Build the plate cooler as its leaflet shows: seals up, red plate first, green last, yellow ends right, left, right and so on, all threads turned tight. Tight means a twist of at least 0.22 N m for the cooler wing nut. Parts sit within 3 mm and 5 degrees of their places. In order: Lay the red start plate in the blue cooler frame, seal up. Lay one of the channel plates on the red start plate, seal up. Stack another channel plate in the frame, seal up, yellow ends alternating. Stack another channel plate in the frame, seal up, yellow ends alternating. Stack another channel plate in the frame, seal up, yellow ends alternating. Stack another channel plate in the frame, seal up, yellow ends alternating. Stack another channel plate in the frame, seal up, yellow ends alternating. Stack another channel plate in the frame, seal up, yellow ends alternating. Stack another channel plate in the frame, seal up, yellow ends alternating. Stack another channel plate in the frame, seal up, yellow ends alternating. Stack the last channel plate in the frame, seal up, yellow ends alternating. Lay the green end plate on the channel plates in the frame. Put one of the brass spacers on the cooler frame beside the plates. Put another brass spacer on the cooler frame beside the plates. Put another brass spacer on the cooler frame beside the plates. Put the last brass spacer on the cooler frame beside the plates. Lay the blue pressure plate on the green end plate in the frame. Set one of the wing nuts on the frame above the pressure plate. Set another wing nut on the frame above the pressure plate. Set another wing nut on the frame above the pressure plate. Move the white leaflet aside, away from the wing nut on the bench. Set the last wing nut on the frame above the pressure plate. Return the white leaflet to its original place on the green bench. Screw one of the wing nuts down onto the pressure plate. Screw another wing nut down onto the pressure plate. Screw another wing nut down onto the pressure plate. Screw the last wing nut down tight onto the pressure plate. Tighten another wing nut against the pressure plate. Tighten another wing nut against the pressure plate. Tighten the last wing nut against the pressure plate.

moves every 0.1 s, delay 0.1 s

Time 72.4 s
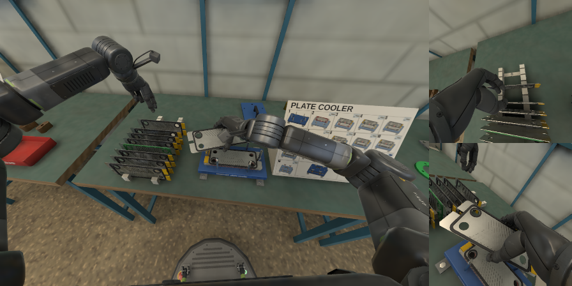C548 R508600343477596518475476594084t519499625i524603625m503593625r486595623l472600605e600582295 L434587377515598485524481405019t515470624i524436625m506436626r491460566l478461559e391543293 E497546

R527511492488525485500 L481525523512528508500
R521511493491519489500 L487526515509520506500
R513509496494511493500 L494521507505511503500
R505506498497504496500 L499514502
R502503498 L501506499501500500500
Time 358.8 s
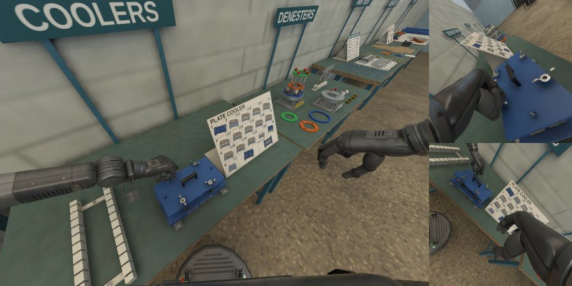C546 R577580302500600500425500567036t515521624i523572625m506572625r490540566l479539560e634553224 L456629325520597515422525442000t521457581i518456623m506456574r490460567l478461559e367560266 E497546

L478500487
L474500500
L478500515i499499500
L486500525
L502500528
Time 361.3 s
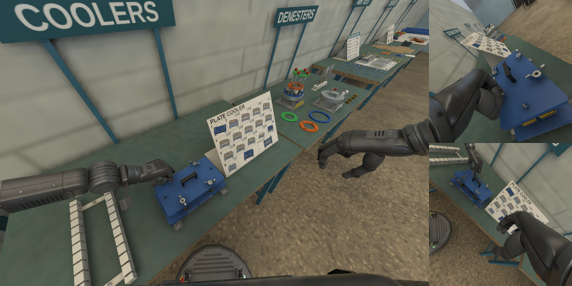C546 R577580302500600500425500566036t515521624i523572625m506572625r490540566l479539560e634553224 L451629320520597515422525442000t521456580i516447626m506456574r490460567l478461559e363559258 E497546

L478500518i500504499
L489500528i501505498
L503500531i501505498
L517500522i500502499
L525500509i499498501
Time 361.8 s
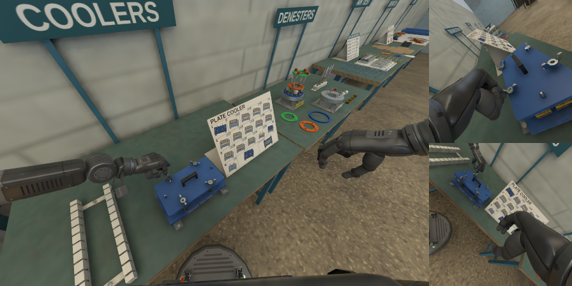C546 R577580302500600500425500567036t515521624i523572625m506572625r490540566l479539560e634553224 L448630330520597515422525442000t521456580i518457622m506456574r490460567l478461559e365556263 E497546

L525500492
L518500480i499496502
L504499474i499497501
L490499474
L478500484i500501500
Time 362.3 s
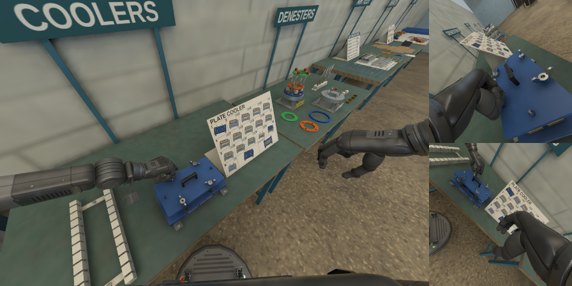C546 R577580301500600500425500566036t515521624i523572625m506572625r490540566l479539560e634553224 L455630323520597515423525442000t521456580i517452625m506456574r490460567l478461559e366561264 E497546

L472501497i499500500
L476500513i499500500
L484500525i500502499
L499500529i500502499
L513500526
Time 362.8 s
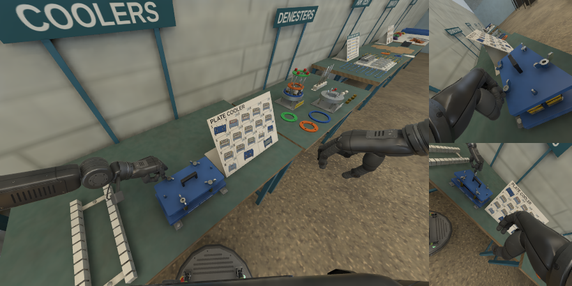C546 R577580302500600500425500567036t515521624i523572625m506572625r490540566l479539560e634553224 L446630328520597515423525442000t521456580i518456623m506456574r490460567l478461559e365556262 E497546

L523500513i499497501
L526500499i499495502
L521500485
L510499476
L494499476i499498500
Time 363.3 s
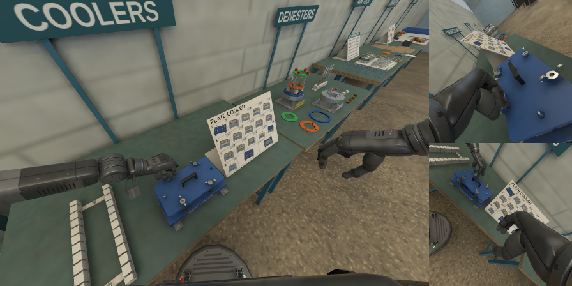C546 R577580301500600500425500566036t515521624i523572625m506572625r490540566l479539560e634553223 L456630327520597515422525442000t521456580i517452625m506456574r490460567l478461559e367560267 E497546

L483500482i500499500
L486500491i500500499
L493500499i500504499
Li501506498
Li501508498
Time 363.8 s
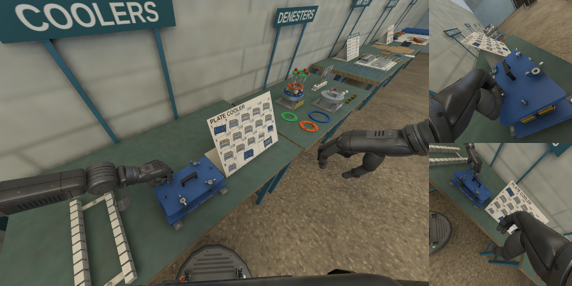C546 R577580302500600500425500567036t515521624i523572625m506572625r490540566l479539560e634553224 L452630321520597515423525442000t521456580i516446626m506456574r490460567l478461559e364560260 E497546

L498500501i501509497
Li501509497
Li501509497
Li502510496
Li502510496
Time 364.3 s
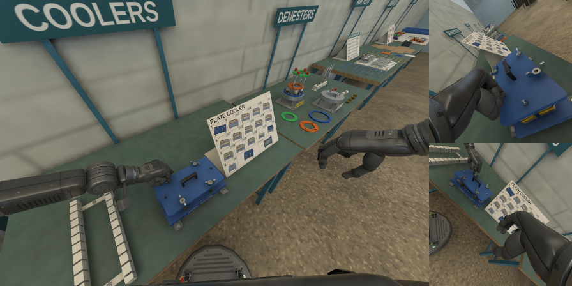C546 R577580302500600500425500567036t515521624i523572625m506572625r490540566l479539560e634553224 L452630321520597515422525442000t521456580i517453624m506456574r490460567l478461559e364560260 E497546

Li501507496
hold
hold
L500499502
L502497503i500503499
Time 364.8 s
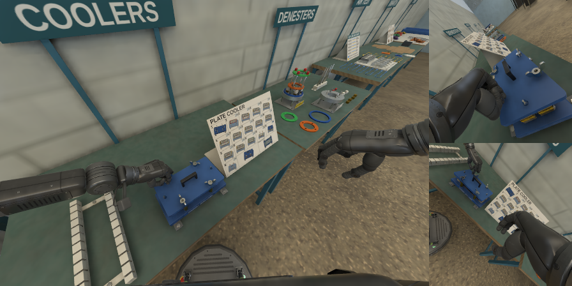C546 R577580302500600500425500567036t515521624i523572625m506572625r490540566l479539560e634553224 L452630321520597515423525442000t521456580i518458621m506456574r490460567l478461559e364560260 E497546

L504492503
L506486502500501500500i501503499
L511482496500506500500i500499501
L517481489500511500500i499494503
L525486481500519500500i498492504
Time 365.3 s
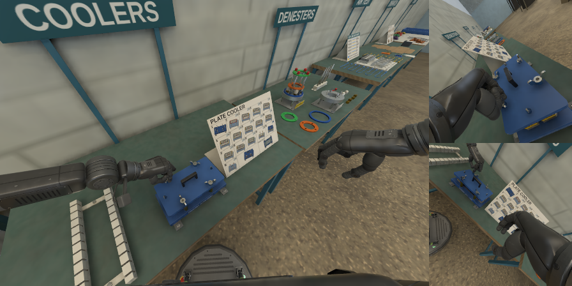C546 R577580302500600500425500567036t515521624i523572625m506572625r490540566l479539560e634553224 L456624320521597514419525446000t521456580i519460621m506456574r490460567l478461559e365558261 E497546

L531492474499525500500i499495502
L533498474499526500500i499497501
L529504477500524500500
L520511484500517500500
L510517491500509499500
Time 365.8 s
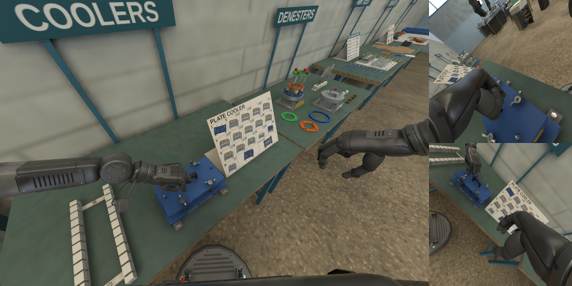C546 R577580302500600500425500567036t515521624i523572625m506572625r490540566l479539560e634553224 L471623307524597504404524484000t521456580i517453624m506456574r490460567l478461559e369556272 E497546

L503516496
L500513499
hold
hold
hold
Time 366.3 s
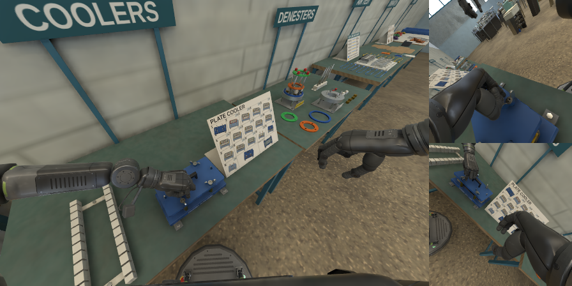C546 R577580302500600500425500566036t515521624i523572625m506572625r490540566l479539560e634553224 L473629306525597503404525488000t521456580i517453624m506456574r490460567l478461559e372560276 E497546

L500500489e500493500
L500500478e498493496
L490499478
L479499485
L473500498499500501500
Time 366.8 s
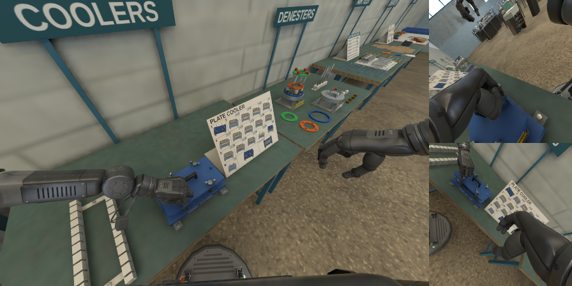C546 R577580302500600500425500566036t515521624i523572625m506572625r490540566l479539560e633553224 L471629298525597504404525488000t521456580i517451625m506456574r490460567l478461559e369558272 E497546

L475500511
L486500523i501503499
L499500529
L514500526i500501500
L524500515i500499500e514496529
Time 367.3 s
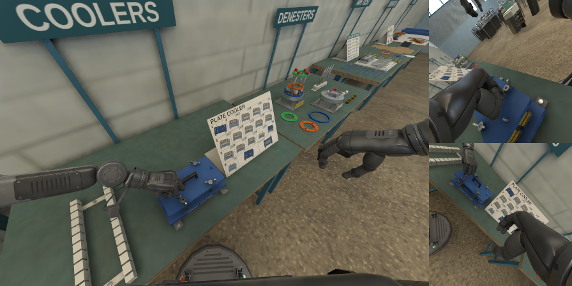C546 R577580302500600500425500567036t515521624i523572625m506572625r490540566l479539560e634553224 L466629308524597503404524488000t521456580i518456623m506456574r490460567l478461559e369560270 E497546

L526499499e513491525
L522499486i499496501e510489518
L510500476i499496502e502491504
L497500473e492500487
L483499479i499498501e484506472
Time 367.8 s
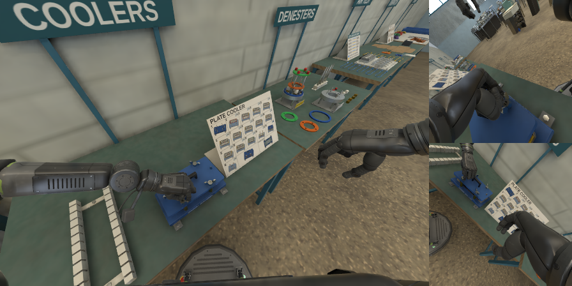C546 R577580301500600500425500567036t515521624i523572625m506572625r490540566l479539560e633554224 L474629301524597503404524488000t521456580i517453624m506456574r490460567l478461559e372556277 E497546

L473500489i499499500
L473500505
L479501518
L492501527
L505500529
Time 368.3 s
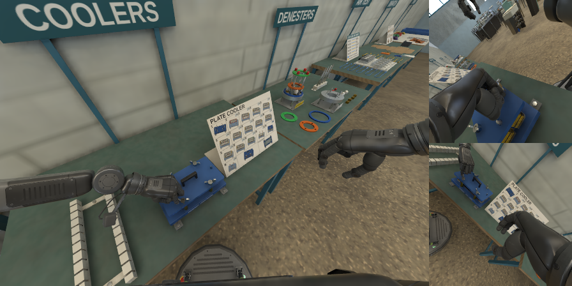C546 R577580302500600500425500567036t515521624i523572625m506572625r490540566l479539560e634553224 L463629302524597503404524488000t521456580i517453624m506456574r490460567l478461559e366559266 E497546

L519499521
L526500508i499497501e516496529
L524500493i499497501e512490522
L518499480e508489513
L504499473i499496501e498492497
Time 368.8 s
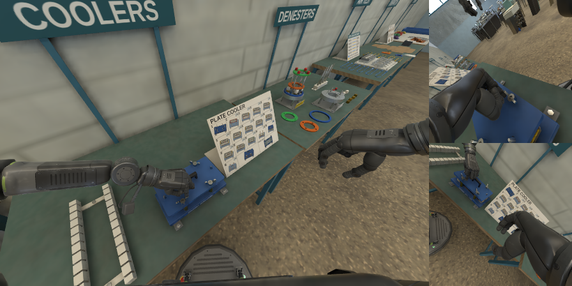C546 R577579301500600500425500567036t515521624i523572625m506572625r490540566l479539560e634553224 L473629306524597503404524488000t521456580i518455624m506456574r490460567l478461559e372557276 E497546

L490500474500500499500e488501480
L478500484i499496501e482510467
L472500496i499495501e484509467
L475500511
L484500523i499497501
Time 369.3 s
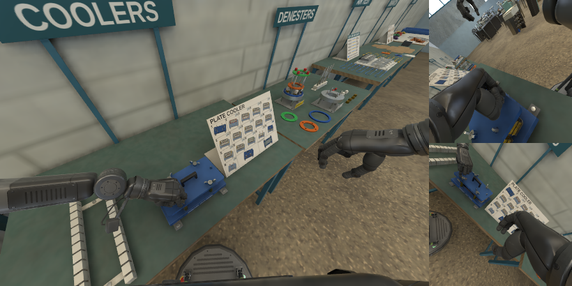C546 R577580302500600500425500567036t515521624i523572625m506572625r490540566l479539560e634554224 L465629299525597503404525488000t521456580i517450625m506456574r490460567l478461559e367558267 E497546

L499500528
L512500528i499498501
L523500516i499498500
L527500501i499498501e515493527
L522499485i500499500
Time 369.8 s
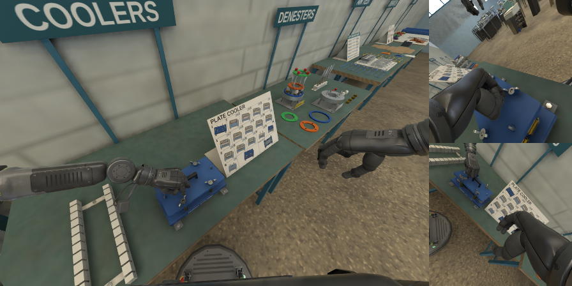C546 R577580301500600500425500566036t515521624i523572625m506572625r490540566l479539560e634553224 L470630308525597502404525488000t521456580i517453624m506456574r490460567l478461559e370560272 E497546

L512499476i499499500e501492504
L497499473e492502486
L483500478i499499501
L474500490
L472500503i500501500
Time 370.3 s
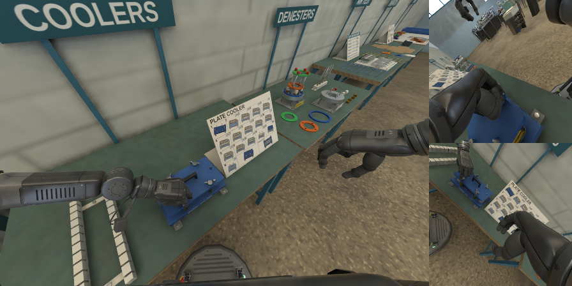C546 R577580302500600500425500566036t515521624i523572625m506572625r490540566l479539560e633553224 L470630298525597503404525488000t521456580i516447626m506456574r490460567l478461559e369558272 E497546

L480500518i500502499
L490501527i500503499
L505500530i500503499
L518500524i500503499
L525499510i500503499e515493529
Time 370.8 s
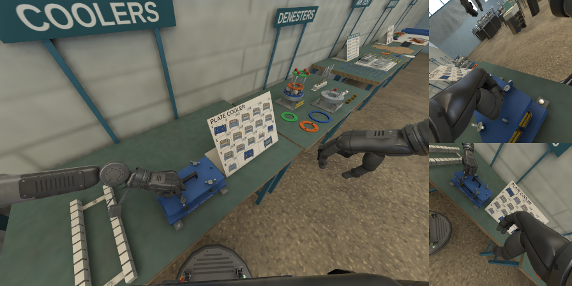C546 R577580302500600500425500567036t515521624i523572625m506572625r490540566l479539560e634553224 L466630307525597502404525488000t521456580i517452624m506456574r490460567l478461559e368560269 E497546

L525500495e513489524
L515500482i500501500
L503499476
L498499483i500499500
Li499497501
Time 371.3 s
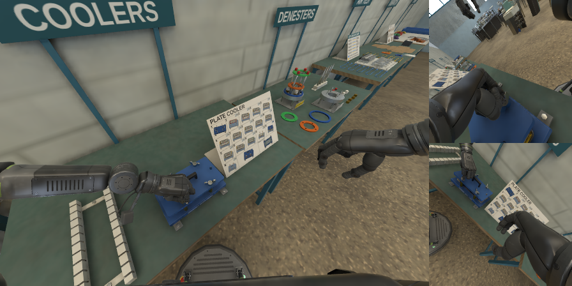C546 R577580302500600500425500566036t515521624i523572625m506572625r490540566l479539560e634553224 L473630301525597503404525488000t521456580i518454624m506456574r490460567l478461559e372556276 E497546

hold
hold
L499494500
L499486500
L499475501
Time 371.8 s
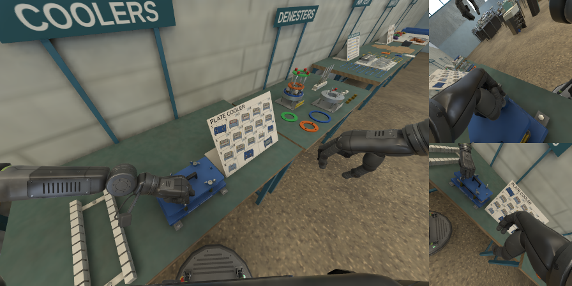C546 R577580302500600500425500567036t515521624i523572625m506572625r490540566l479539560e634553224 L473628301524597503404525488000t521456580i517452625m506456574r490460567l478461559e371556275 E497546

L500468501
L499470501
L499478500e498489495
L500489500
hold
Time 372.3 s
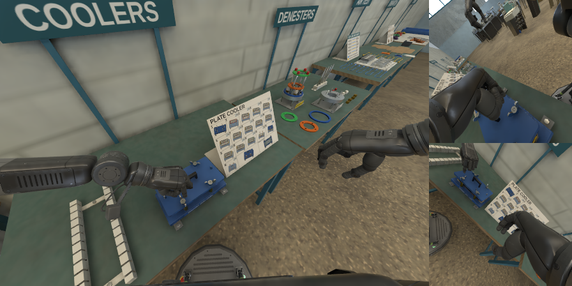C546 R577580302500600500425500567036t515521624i523572625m506572625r490540566l479539560e634553224 L473615301524597503404525488000t521456580i517452625m506456574r490460567l478461559e369551272 E497546

hold
hold
Lt500499502i500497501
Lt499501518i498483504
Lt496519538i497463503
Lt495542541i498456501l501500500
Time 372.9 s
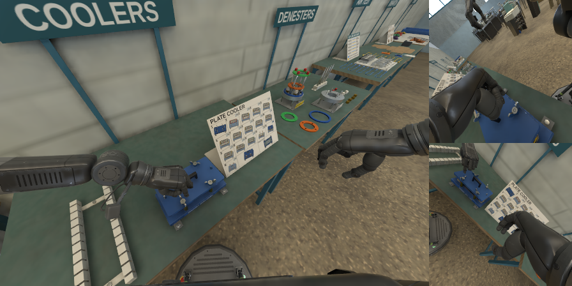C546 R577580302500600500425500567036t515521624i523572625m506572625r490540566l479539560e634553224 L473615301524597503404525488000t521456590i516443627m506456574r490460567l478461559e369550272 E497546

Lt495553525i500459496
Lt498537508i501472495
Lt499519498
Lt500507498
hold
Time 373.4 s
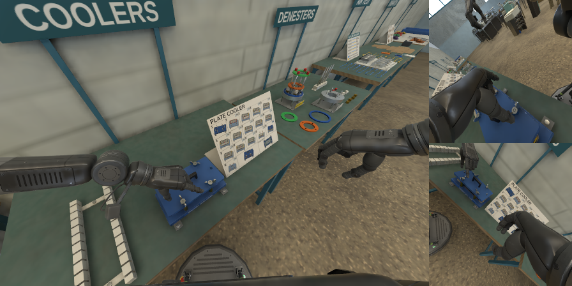C546 R577580302500600500425500566036t515521624i523572625m506572625r490540566l479539560e634553224 L473615301524597503404525488068t516509624i516395624m506456574r490460567l478461559e369550272 E497546

hold
hold
Lt499490501i499505501
Lt499484501i499511501
Lt500484501i500511501
Lt500487500i500512500
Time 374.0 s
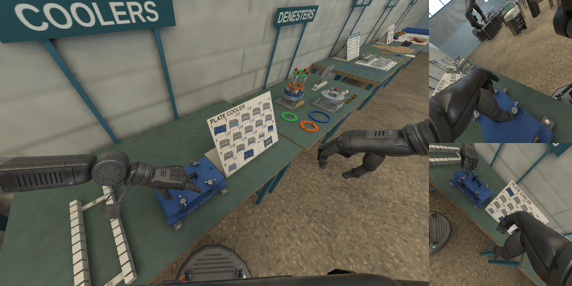C546 R577580302500600500425500567036t515521624i523572625m506572625r490540566l479539560e634553224 L473615301524597503404525488052t515498624i515405625m506456574r490460567l478461559e369550272 E497546

Lt500487500i500513500
Lt500486500i500513500
Lt500486500i500513500
Lt500490500i500513500
Lt500502500i500502500
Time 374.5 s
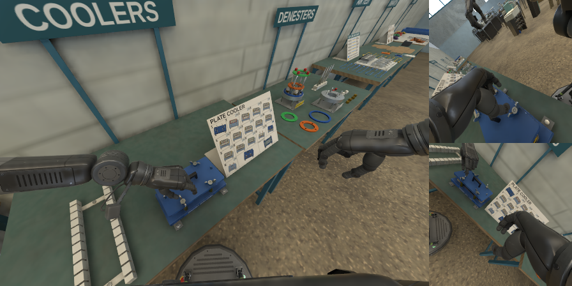C546 R577580302500600500425500567036t515521624i523572625m506572625r490540566l479539560e634553224 L473615301524597503404525488026t515480624i515422625m506456574r490460567l478461559e369550272 E497546

Lt500497499i500505499m500500499r500500498l501499499
Lt500499500i500503500m501500500r500500499l501500500
hold
Lt500498501i500503501m500500501r500500501l500500501
Lt500497500i500503500
Lt500499500i500501500
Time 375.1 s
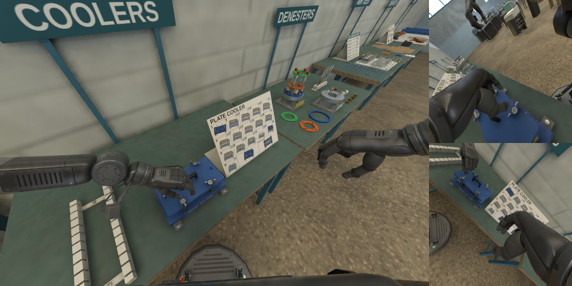C546 R577580302500600500425500567036t515521624i523572625m506572625r490540566l479539560e634553224 L473615301524597503404525488019t515477625i515429625m506456574r490460566l479461559e369550272 E497546

Li500501500
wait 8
L499500501500500501500
L498501501500501503500
L496507502499503508500
L493515504498505514500
L492522505499505516500
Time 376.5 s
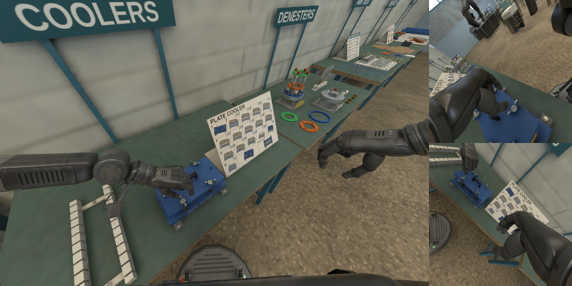C546 R577580302500600500425500567036t515521624i523572625m506572625r490540566l479539560e634553224 L472616301519598502402519490018t515476624i515430626m506456574r490460566l479461560e371549274 E497546

L494527505499504513500
L496526502499503508500
L498519500e509502511
L498511500e504499505
L499504500501500500500e502501502
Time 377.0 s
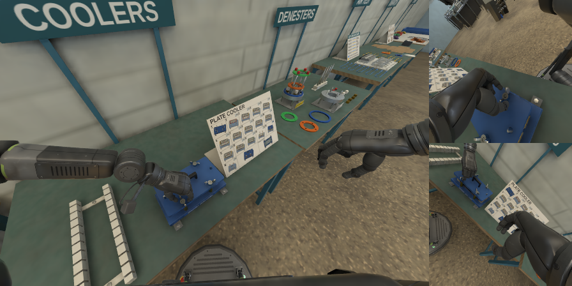C546 R577580301500600500425500566036t515521624i523572625m506572625r490540566l479539560e634553224 L469629302500600499400500496018t515476624i515430626m506456574r490460566l479461560e378548284 E497546

hold
hold
hold
L499500501500513500500t500498500i500502500e500511501
L499499500500527500500
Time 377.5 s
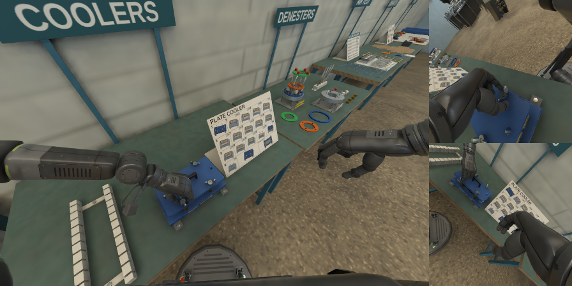C546 R577580302500600500425500566036t515521624i523572625m506572625r490540566l479539560e634554224 L469630302500600500400500498018t515476624i515430626m506456574r490460566l479461560e378550284 E497546

L499499500499534500500t500497499i500503499
L500499501500536500500t500492498i500508498m500500498r500500498l500500498
L500500501500536499500t500499500i500502500m500501500r500500499l501500500
L500499500500534500500t500496499i500504499m500500499l500500499
L500499500500529500500t500492498i501507498m500500497r500500497l500499498e518503517
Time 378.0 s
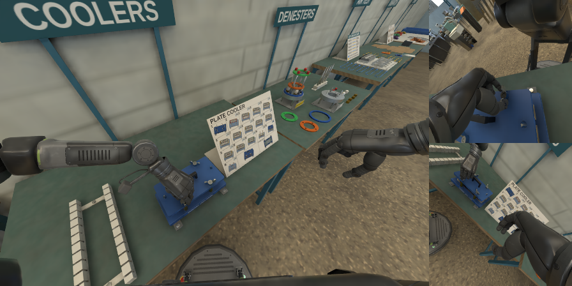C546 R577579301500600500425500567036t515521624i523572625m506572625r490540566l479539560e634553224 L469630302500600500414500552011t516472624i515435625m506457573r490460565l479461559e383555290 E497546

L500500500500523500500t500490498i501509498m500500497l500500497
L499500500500520500500t499495499i500504499m500500497l501499497
L499500500500519500500t499499500i500501500m500500497r500500497l501499498
L499500500500518500500m500500497l500499498e516499512
L499500500500518500500t498500500i500500501m500500497r500499498
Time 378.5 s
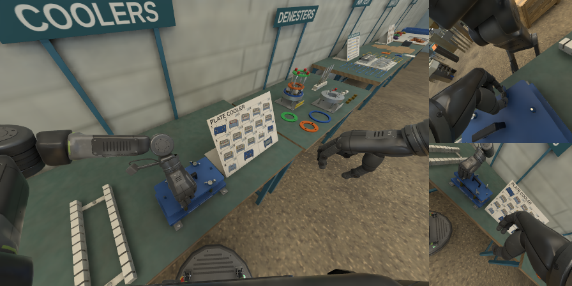C546 R577580302500600500425500566036t515521624i523572625m506572625r490540566l479539560e633553224 L469630302500600500445500584007t517469623i515437624m506457570r490460562l479460555e391558297 E497546

L499500500500519501500m500499499
L499500500500519501500t497501500i500499500
L499500500500519500500m500500502r499500501l500501501
L499500500500519500500t497502501i500499500m500500503r499500502l500501502
L499500500500519500500e516498509
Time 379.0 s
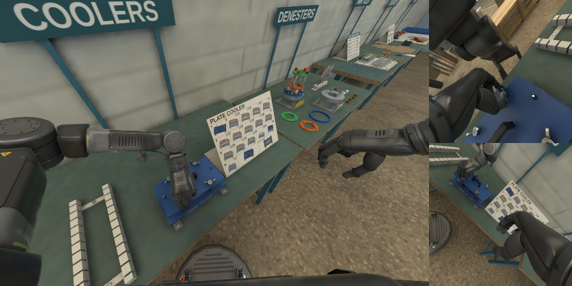C546 R577580301500600500425500567036t515521624i523572625m506572625r490540566l479539560e633553224 L469630302500600500477500597009t518469623i515436625m506456568r490459560l478460554e399557303 E497546

L499500500500519500500m500500502r500500502l501500502
L498500500500519500500m500500502r500500502
L498500499500519500500t496502500m500500502l501500502
L498500499500519500500e515497507
L498500500500519500500t496502500i500499500m500500501r500500501
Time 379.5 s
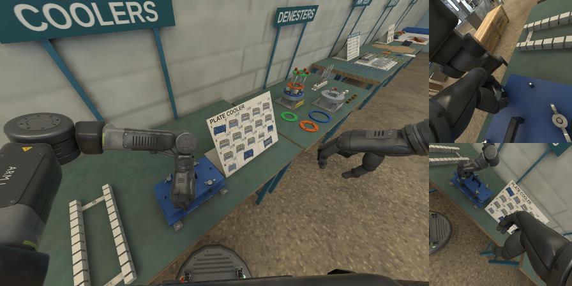C546 R576580301500600500425500567036t515521624i523572625m506572625r490540566l479539560e633553224 L469630302500600500511500599010t519470624i515434625m507456571r490459563l479460557e406557307 E497546

L498500500500519500500i500499500m500500501
L498500500500518501500t495502500e517492507
Re500501500 L498500500500515501500
L497500500500510500500
L497500500500507500500
